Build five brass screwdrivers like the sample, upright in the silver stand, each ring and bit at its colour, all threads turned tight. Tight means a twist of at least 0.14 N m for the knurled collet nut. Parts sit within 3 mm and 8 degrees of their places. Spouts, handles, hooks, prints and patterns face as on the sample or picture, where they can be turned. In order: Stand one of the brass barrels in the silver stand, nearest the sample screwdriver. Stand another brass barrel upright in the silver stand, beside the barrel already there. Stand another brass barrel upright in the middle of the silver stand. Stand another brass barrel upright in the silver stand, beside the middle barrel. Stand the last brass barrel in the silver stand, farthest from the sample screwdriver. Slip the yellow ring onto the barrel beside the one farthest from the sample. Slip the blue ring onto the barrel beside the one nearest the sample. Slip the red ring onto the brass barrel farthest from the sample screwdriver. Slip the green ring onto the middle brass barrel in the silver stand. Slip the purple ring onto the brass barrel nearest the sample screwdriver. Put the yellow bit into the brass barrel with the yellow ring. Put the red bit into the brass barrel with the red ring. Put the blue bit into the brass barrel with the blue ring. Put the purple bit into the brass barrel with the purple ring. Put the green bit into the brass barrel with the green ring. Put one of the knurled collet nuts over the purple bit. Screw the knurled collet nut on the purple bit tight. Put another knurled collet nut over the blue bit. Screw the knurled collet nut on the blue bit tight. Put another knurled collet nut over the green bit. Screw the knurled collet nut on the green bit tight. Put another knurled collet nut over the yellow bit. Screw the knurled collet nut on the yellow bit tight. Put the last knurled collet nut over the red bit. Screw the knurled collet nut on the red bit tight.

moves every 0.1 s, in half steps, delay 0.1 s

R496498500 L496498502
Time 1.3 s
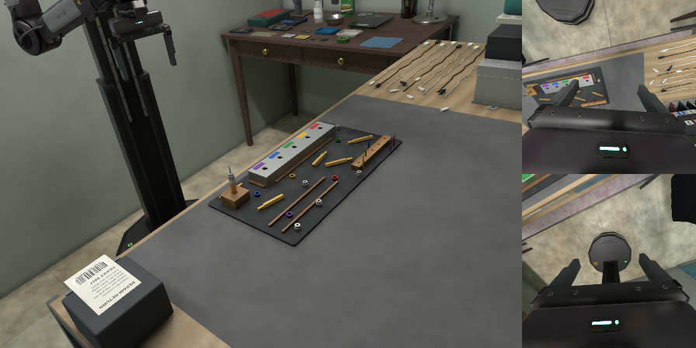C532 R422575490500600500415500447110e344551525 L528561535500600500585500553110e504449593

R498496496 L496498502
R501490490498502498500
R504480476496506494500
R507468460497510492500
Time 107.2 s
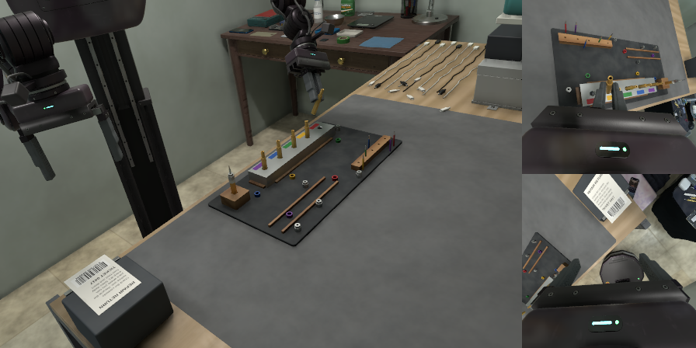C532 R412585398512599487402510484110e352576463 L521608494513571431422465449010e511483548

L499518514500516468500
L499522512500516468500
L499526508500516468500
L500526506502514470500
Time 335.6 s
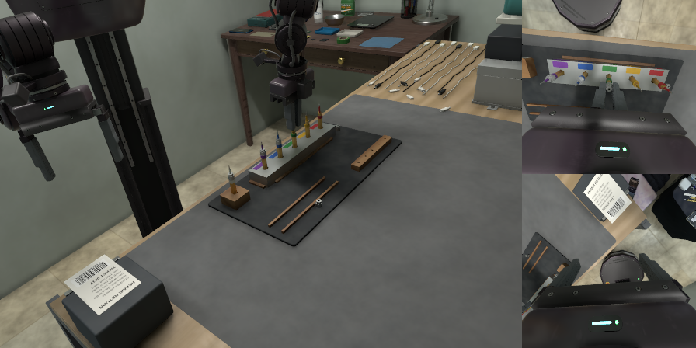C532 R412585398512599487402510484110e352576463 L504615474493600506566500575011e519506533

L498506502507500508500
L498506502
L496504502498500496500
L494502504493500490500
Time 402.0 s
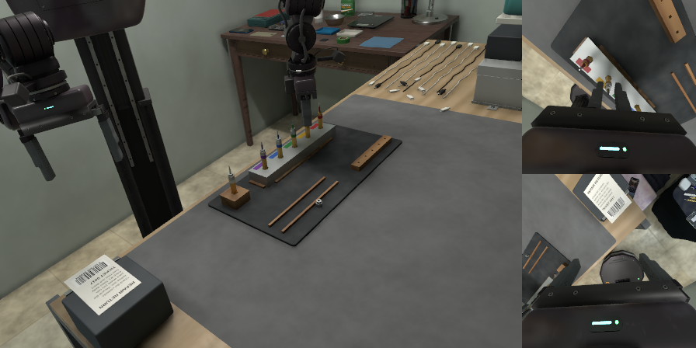C532 R412585398512599487402510484110e352576463 L513618485500600500506500400018e518495538

hold
hold
hold
hold
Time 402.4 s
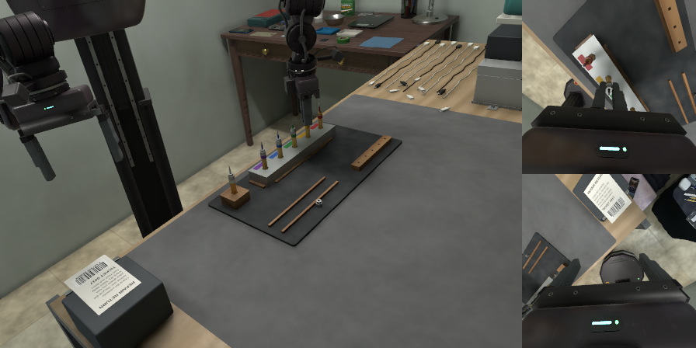C532 R412585398512599487402510484110e352576463 L513618485500600500514500401011e518495538

L498498496500516500500
L497500492500536500500
L497500492498558500500
L496500494496576500500
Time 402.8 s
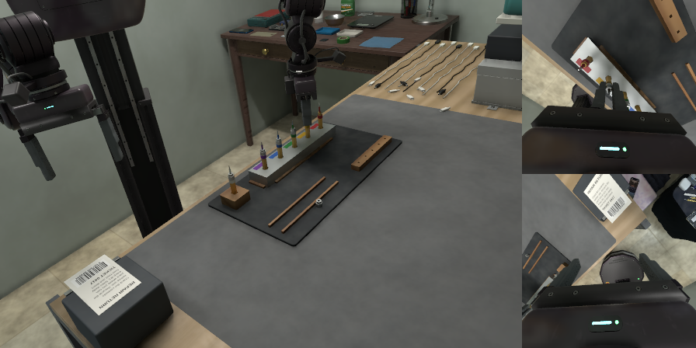C532 R412585398512599487402510484110e352576463 L513618485500600502496502400011e518497537

L496500494498590500500
L496500494498596500500
L499500492498584502500
L496500494498568502500
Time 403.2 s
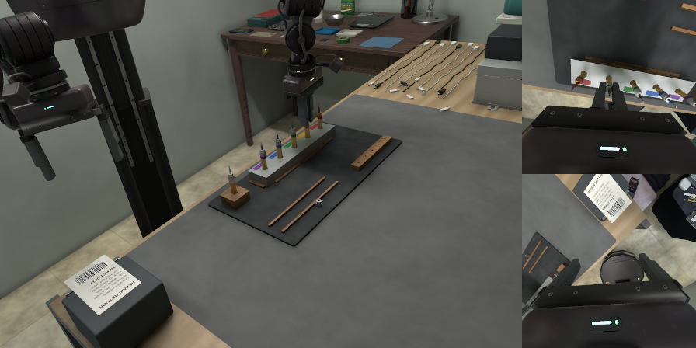C532 R412585398512599487402510484110e352576463 L513618485501600501436501423012e518496537

L488500495498552500500
L482500501498546500500
L482500501498560502500e500506502
L482500499500578504500e500508504
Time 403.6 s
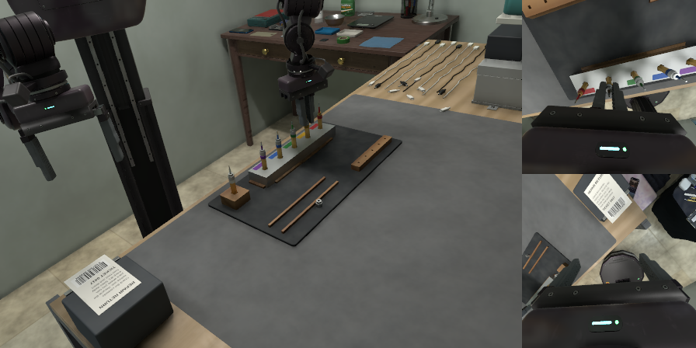C532 R413585398512599487402509484110e352576463 L513618485502600500411502455011e518496537

L484500497500592504500
L484500497500600504500
L484500497500602502500
L486500497500602502500
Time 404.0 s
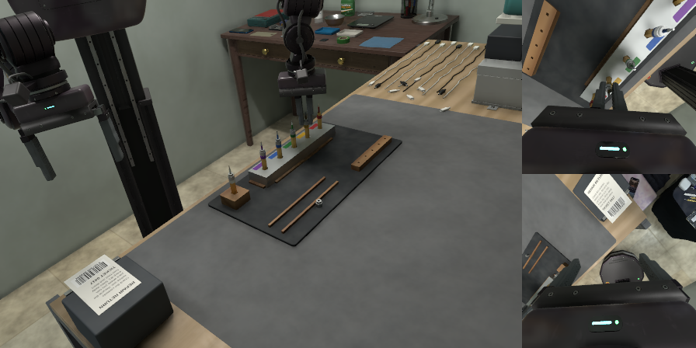C532 R412585398512599487402509484110e352576463 L512618485502600500403501522011e518496537

L490500499500600504500
L490500499500598504500
L488500497500586502500
L488500497500564502500
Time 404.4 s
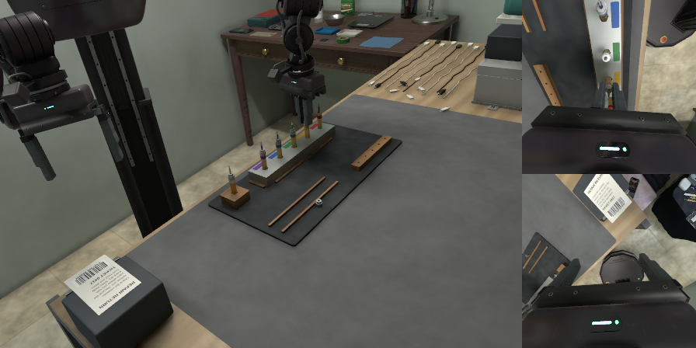C532 R412585398512599487402509484110e352576463 L512618485501600501442500582011e518496537

L492498497500528502500
L498498498498496502510
L502498500498480502500
L506496502498478502500
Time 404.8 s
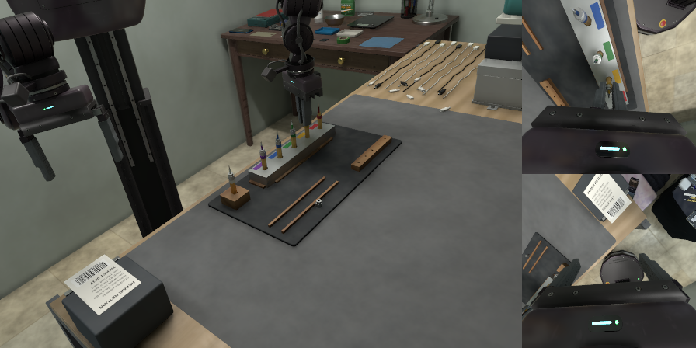C532 R412585398512599487402510484110e352576463 L512618485501600501455500589011e518495537

L506496502498486500500
L502498504500494500500
hold
hold
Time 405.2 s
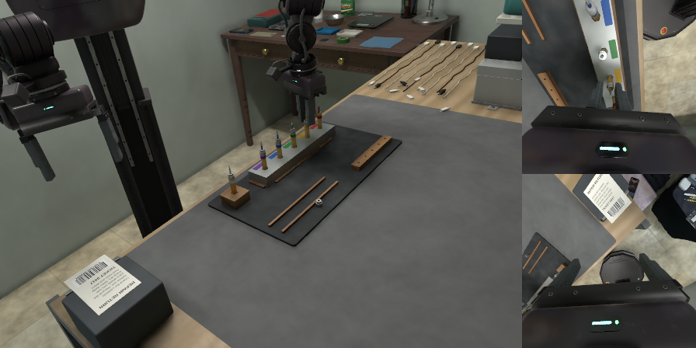C532 R412585398512599487402510484110e352576463 L513618485500600500447500585021e518495537

hold
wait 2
L496480500
L496462500
L498454502
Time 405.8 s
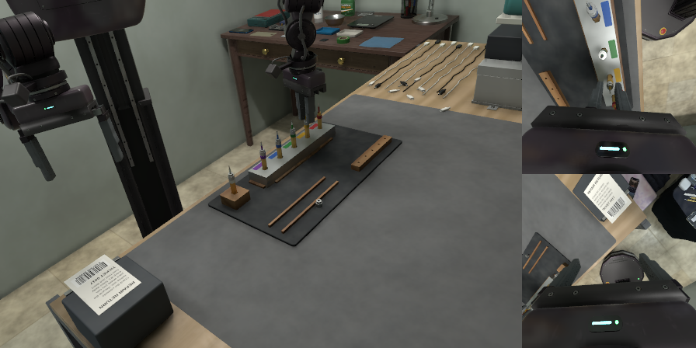C532 R412585398512599487402510484110e352576463 L513615485500600500447500585021e517493537

L498458502500496500500
L498474502500474500500
L498490502500450500500
L498498502500424500500
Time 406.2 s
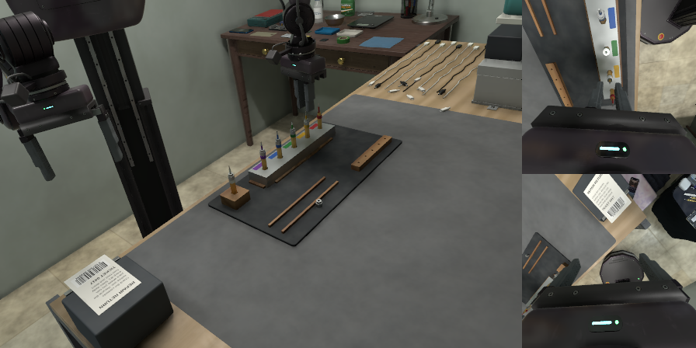C532 R412585398512599487402510484110e352576463 L513608485500600500436500577021e516487539

L500498502500406500500
L498498502500400500500e500512506
L496498502498398500500
L496498500498398498500
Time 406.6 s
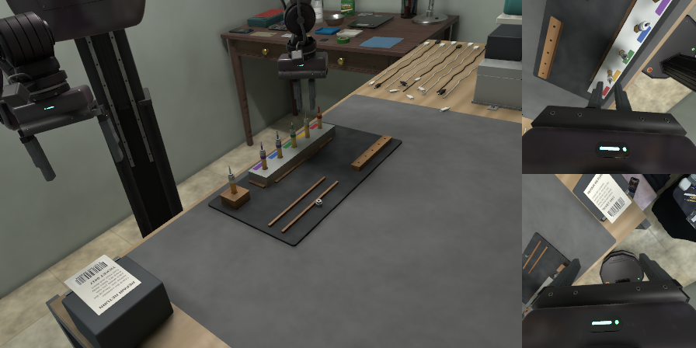C532 R412585398512599487402509484110e352576463 L513608485500600500401500517021e515488540

L498498502500398500500
L498500500500398500500
L498500500500398500500
L498498502500398500500
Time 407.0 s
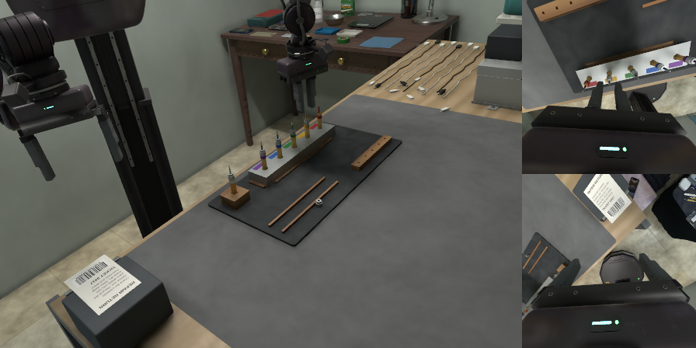C532 R412585398512599487402510484110e352576463 L513609485500600500418500442021e515489541

L498498502500398500500
L498498502500398500500
L498498502500398498500
L498498502500398498500
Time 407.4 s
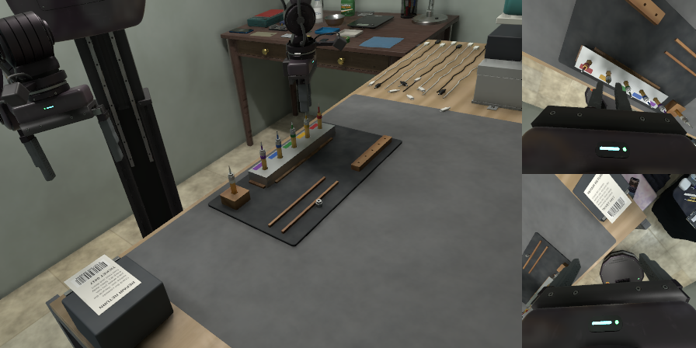C532 R412585398512599487402510484110e352576463 L513608485500600500483500402021e515490541

L496498502500398500500
L498498502500398500500
L498498502500398500500
L498498500498396500500e500510504
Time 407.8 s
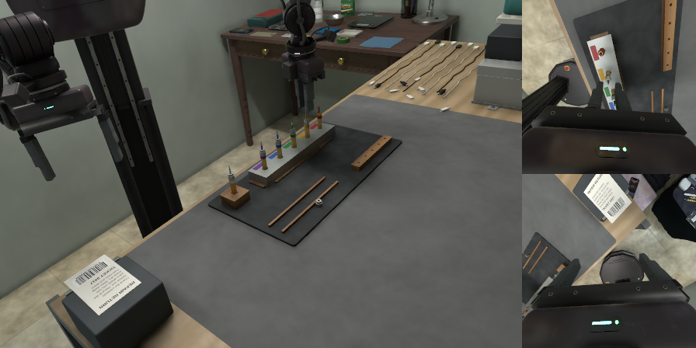C532 R412585398512599487402510484110e352576463 L513608485500600500557500418021e515490542

L498498500498400500500
L498498502500416500500
L498500502500436500500
L498498498500460500500
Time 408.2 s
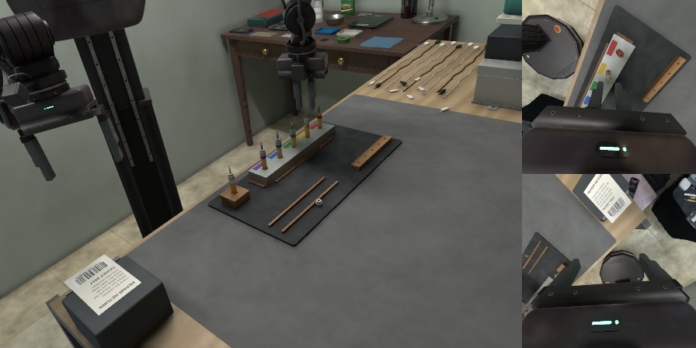C532 R412585398512599487402510484110e352576463 L513608485500600500596500473021e515491543

L499498492500476500500
L497502478500476500500
L497506460500470498504
L498512438500468498500
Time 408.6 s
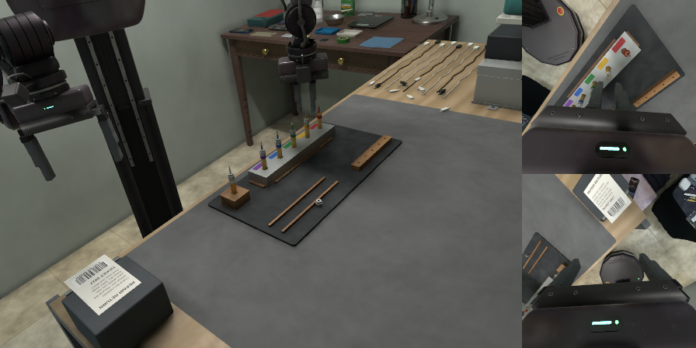C532 R412585398512599487402510484110e352576463 L513609481500600500600500496021e516493541

L499518422500466500500
L500524408500464500500
L498526402500466500500
L498528400500468500500
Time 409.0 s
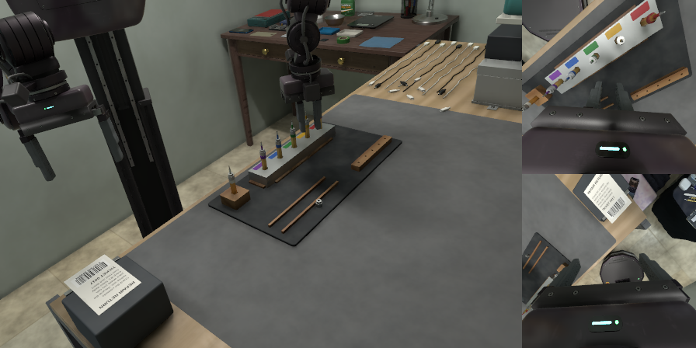C532 R412585398512599487402510484110e352576463 L513614463500600500597500523025e520508530

L498530400500468500500
L498530400500468498500
L498532402498468498500e480556405
L498530408498466498500e476542410
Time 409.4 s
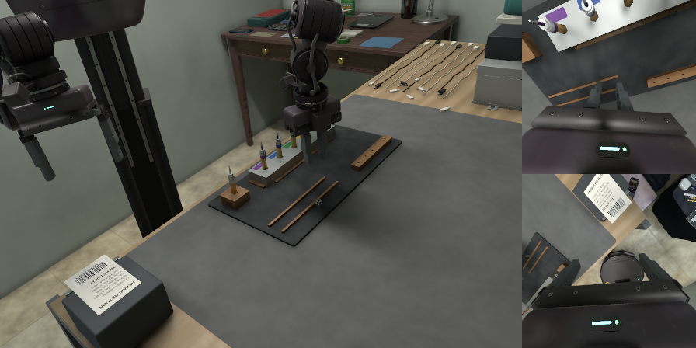C532 R412585398512599487402510484110e352576463 L513621440500600501589500546025e518526512

L499528418498464498500
L498524436500466500500
L499518454500468500500
L498512472498474498500
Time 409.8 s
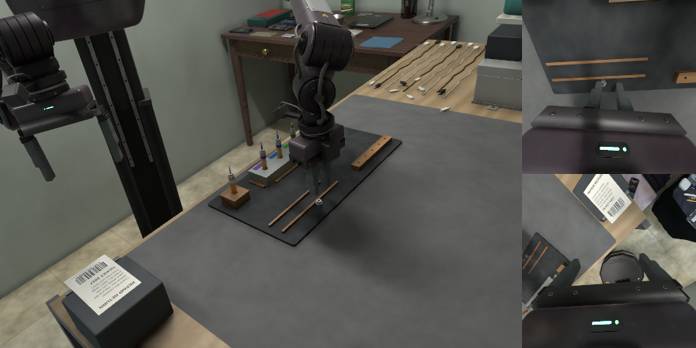C532 R412585398512599487402510484110e352576463 L513628423500600501573500568025e513534494

L499506488498484498500
hold
hold
hold
